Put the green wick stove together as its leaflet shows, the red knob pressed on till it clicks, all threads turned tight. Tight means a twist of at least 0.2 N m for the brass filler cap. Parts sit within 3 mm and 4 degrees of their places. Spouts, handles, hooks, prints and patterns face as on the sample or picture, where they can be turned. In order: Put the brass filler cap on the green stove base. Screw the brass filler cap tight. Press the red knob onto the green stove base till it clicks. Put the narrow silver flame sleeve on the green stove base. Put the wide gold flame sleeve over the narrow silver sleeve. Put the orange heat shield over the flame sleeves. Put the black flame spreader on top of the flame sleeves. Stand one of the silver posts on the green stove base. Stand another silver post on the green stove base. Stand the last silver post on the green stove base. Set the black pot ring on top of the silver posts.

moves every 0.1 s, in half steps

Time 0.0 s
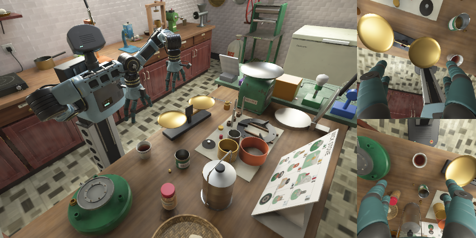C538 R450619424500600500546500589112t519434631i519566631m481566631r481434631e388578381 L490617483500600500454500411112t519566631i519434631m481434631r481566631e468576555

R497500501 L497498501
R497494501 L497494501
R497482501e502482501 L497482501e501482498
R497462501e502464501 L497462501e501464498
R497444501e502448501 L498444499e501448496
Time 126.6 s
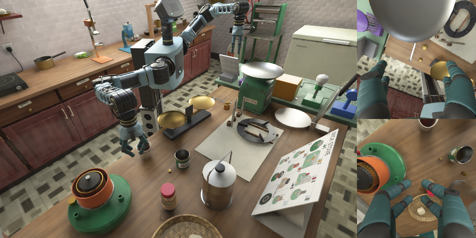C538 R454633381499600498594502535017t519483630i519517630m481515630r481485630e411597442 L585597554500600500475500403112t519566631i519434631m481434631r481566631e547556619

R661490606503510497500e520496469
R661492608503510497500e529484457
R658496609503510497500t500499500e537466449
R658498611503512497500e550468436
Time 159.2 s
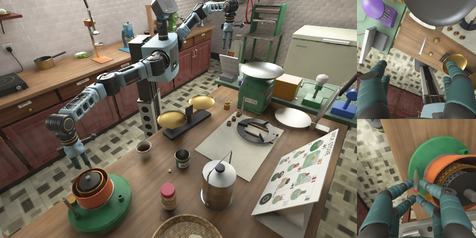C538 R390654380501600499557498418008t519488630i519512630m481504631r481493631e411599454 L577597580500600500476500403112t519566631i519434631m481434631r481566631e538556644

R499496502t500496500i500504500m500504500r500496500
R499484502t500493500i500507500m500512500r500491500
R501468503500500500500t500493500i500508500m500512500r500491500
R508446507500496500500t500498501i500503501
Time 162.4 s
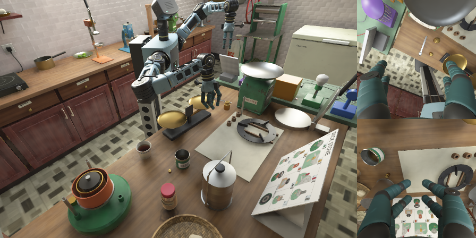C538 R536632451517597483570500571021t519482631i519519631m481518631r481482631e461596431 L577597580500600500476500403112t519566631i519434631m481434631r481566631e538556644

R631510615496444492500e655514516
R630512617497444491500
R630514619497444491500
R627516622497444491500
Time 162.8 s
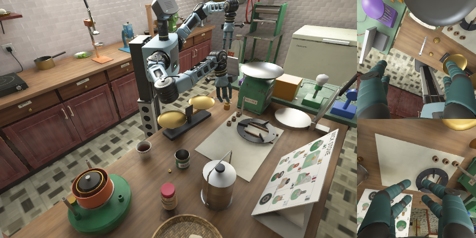C538 R559634470525596488544500590021t519482631i519519631m481518631r481482631e484599434 L577597580500600500476500403112t519566631i519434631m481434631r481566631e538556644

R626520624497446491500
R623524628497444489500
R621526627497444489500
R617530626499446489500
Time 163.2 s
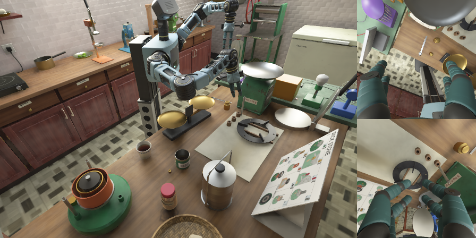C538 R576637486530595494520500598021t519482631i519519631m481518631r481482631e504601444 L577597580500600500476500403112t519566631i519434631m481434631r481566631e538556644

R612534624499448489500e592514586
R600538614501454490500e580508584
R585540601501460492500e565514580
R569542581501466492500e551516569
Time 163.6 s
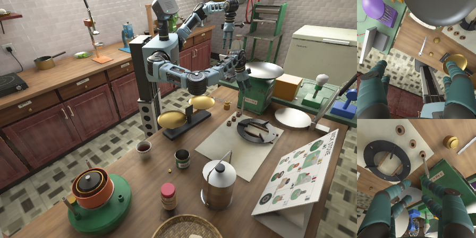C538 R595643507535594503491500600021t519482631i519519631m481518631r481482631e517603457 L577597580500600500476500403112t519566631i519434631m481434631r481566631e538556644

R551546563500474494500
R535544543500482494500
R519540525
R509528511
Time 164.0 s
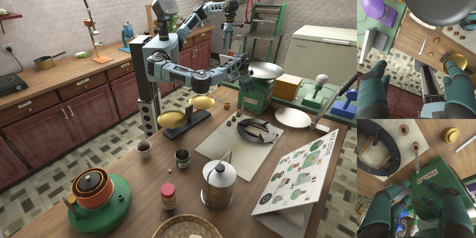C538 R602650515536593507479500598021t519482631i519519631m481518631r481482631e521606464 L577597580500600500476500403112t519566631i519434631m481434631r481566631e538556644

R503516505
hold
hold
hold
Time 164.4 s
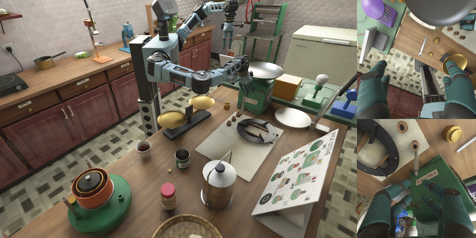C538 R602652516537593508479500598021t519482631i519519631m481518631r481482631e522607464 L577597580500600500476500403112t519566631i519434631m481434631r481566631e538556644

hold
hold
hold
R497498497
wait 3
R496500499
hold
hold
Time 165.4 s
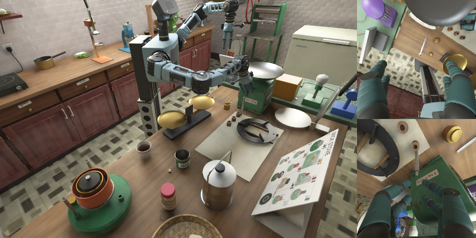C538 R602652515537593508479500598021t519482631i519519631m481518631r481482631e521607464 L577597580500600500476500403112t519566631i519434631m481434631r481566631e538556644

R496504499
R496512499
R496526501
R496536501
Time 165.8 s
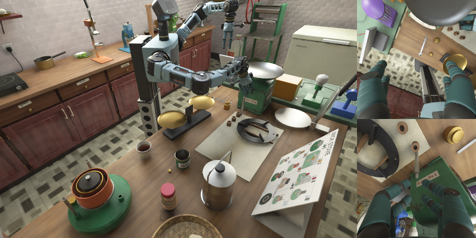C538 R602655515537593508479500598021t519482631i519519631m481518631r481482631e521608464 L577597580500600500476500403112t519566631i519434631m481434631r481566631e538556644

R497544501
R498544499
R498538499
R496530499t500506500i500494500m500494500r500506500
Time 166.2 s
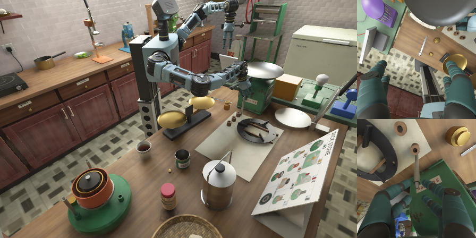C538 R602662515537593508479500598020t519482631i519518631m481518631r481482631e521611464 L577597580500600500476500403112t519566631i519434631m481434631r481566631e538556644

R496518501
R496510501t500506500i500494500m500494500
Rt500506500i500494500m500494500r500506500
R498502499500498500500t500501500i500499500m500494500r500506500
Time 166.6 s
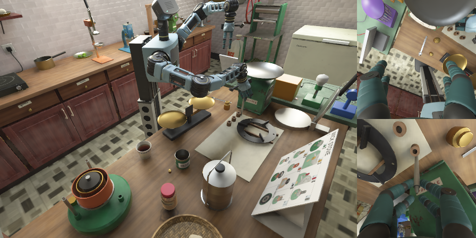C538 R602663515537593508479500598009t519488632i519513632m481512631r481488631e521612464 L577597580500600500476500403112t519566631i519434631m481434631r481566631e538556644

Rm500494499
Rm500494500r500506500
Rt500507498i500491497m500495498r500505498
Rt500513495i500482493m500487493r500513493
Rt500517492i500475487m500479487r500521487
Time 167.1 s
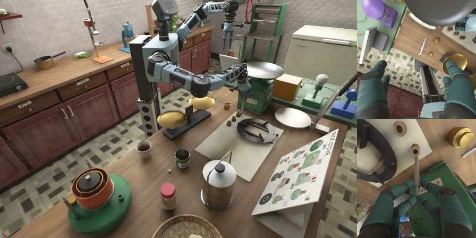C538 R602664515537593508478500597007t519489631i519513632m481506631r481494631e521612464 L577597580500600500476500403112t519566631i519434631m481434631r481566631e538556644

Rt500517492i500474486m500479487r500521487
Rt500517492i500473486r500521487
hold
R497496501
R497486501
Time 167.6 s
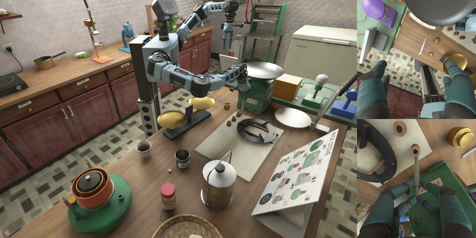C538 R602664515537593508478500597006t519490631i519512632m481505630r481495630e521612464 L577597580500600500476500403112t519566631i519434631m481434631r481566631e538556644

R497470501
R496446499
R492424491500502500500
R476414471500512500500
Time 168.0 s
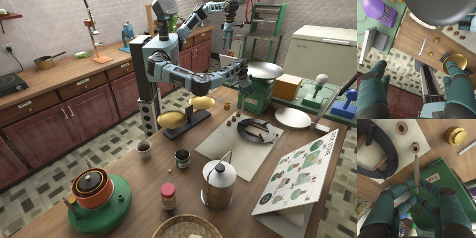C538 R602656515537593508478500598006t519490631i519512632m481505630r481495630e521610464 L577597580500600500476500403112t519566631i519434631m481434631r481566631e538556644

R453414445502522501500e472460449
R427422414502536501500
R406432388500546500500
R392442373499554502500
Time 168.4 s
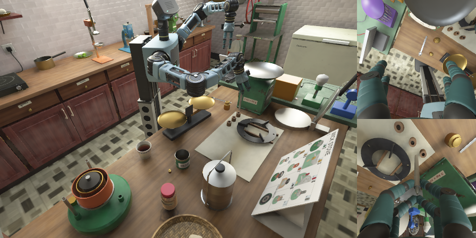C538 R591644502538592502497500600006t519490631i519512631m481505630r481495630e514604454 L577597580500600500476500403112t519566631i519434631m481434631r481566631e538556644

R385450367499558502500
R379458365499560502500
R378464364499562502500
R375468366499562502500
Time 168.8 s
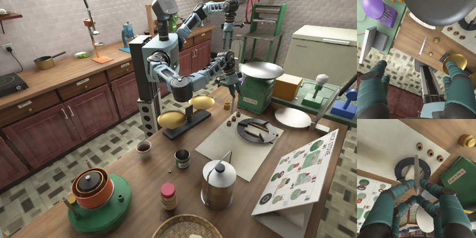C538 R573637481537592490528499596006t519490631i519512632m481505630r481495630e498602440 L577597580500600500476500403112t519566631i519434631m481434631r481566631e538556644

R373470365499564502500
R372474367499564502500
R370478368499564502500
R369480370499562502500
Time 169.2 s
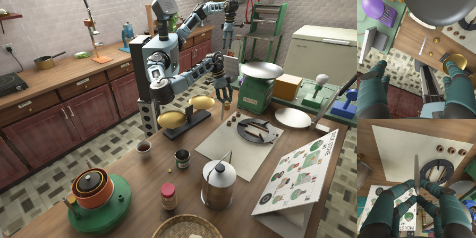C538 R554633460532592479557499582006t519490631i519512632m481505630r481495630e477599432 L577597580500600500476500403112t519566631i519434631m481434631r481566631e538556644

R367480369499562502500
R367482371499564502500
R364484373501564503500
R364486375499564502500
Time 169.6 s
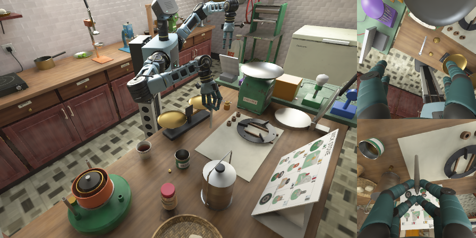C538 R537631443525593471578498562006t519490631i519512631m481505630r481495630e453595431 L577597580500600500476500403112t519566631i519434631m481434631r481566631e538556644

R361486376499564502500e366482537
R361488378500564500500e380488546
R360490380500564500500e392496549
R358492379500564500500
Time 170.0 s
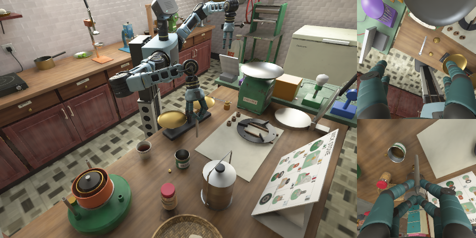C538 R516629423514593465594498533006t519490631i519512632m481505630r481495630e433593438 L577597580500600500476500403112t519566631i519434631m481434631r481566631e538556644

R356494380499564502500
R356494380499564502500
R355496382499564502500
R352498384499564502500e452494539
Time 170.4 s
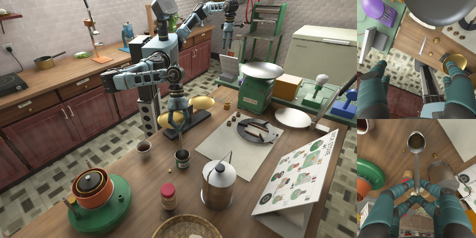C538 R491628402500593463600498496006t519490631i519512632m481505630r481495630e421591446 L577597580500600500476500403112t519566631i519434631m481434631r481566631e538556644

R352500385497564501500e465496531
R349502387497564501500e473496525
R349504389497564501500e482498517
R348508391498564499500
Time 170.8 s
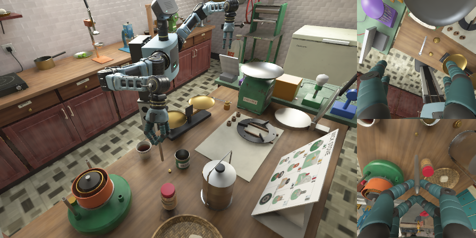C538 R469629385488593465593498464006t519490631i519512631m481505630r481495630e416591450 L577597579500600500476500403112t519566631i519434631m481434631r481566631e538556644

R349512393497562501500
R353516401497560501500
R362518407497556501500
R373520417497550501500
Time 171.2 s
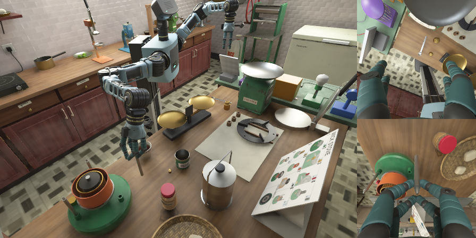C538 R447632369479593471578498437006t519490631i519512631m481505630r481495630e417590449 L577597579500600500476500403112t519566631i519434631m481434631r481566631e538556644

R387522428497544501500
R400526439497538501500
R414528447497534501500
R431532459497528501500
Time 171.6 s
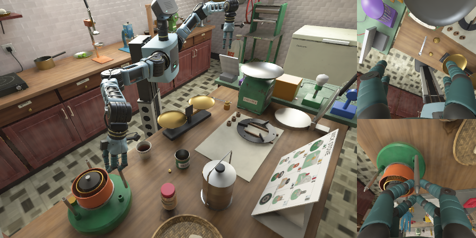C538 R432636359473593476563498422006t519490631i519512631m481505630r481495630e421591445 L577597579500600500476500403112t519566631i519434631m481434631r481566631e538556644

R445536468497522503500
R462536480
R476534488499508502500
R487524496
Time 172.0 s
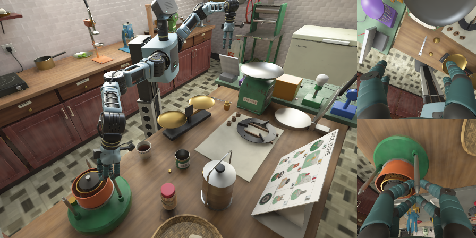C538 R427642356470593477557498418006t519490631i519512631m481505630r481495630e425592443 L577597579500600500476500403112t519566631i519434631m481434631r481566631e538556644

hold
hold
hold
hold
hold
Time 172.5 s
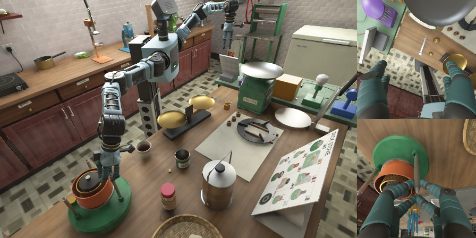C538 R426643355470593478557498418006t519490631i519512631m481505630r481495630e425593442 L577597579500600500476500403112t519566631i519434631m481434631r481566631e538556644

hold
R498498506
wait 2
R499496504
hold
